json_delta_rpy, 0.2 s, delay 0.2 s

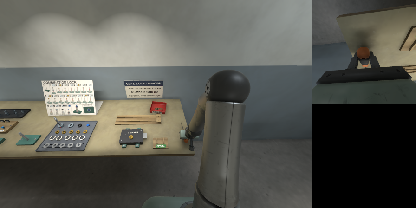R 483 -51 34, 36 0 -93, 0 100 0, 32. Camera 17 151 750, 76 1 -65, 1 -100 0

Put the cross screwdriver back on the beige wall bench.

{"arm": {"position": {"x": -0.2, "y": -0.1, "z": -0.5}, "rotation": {"roll": 0.1, "pitch": 0.2, "yaw": 0.0}, "grip": 0.44}}
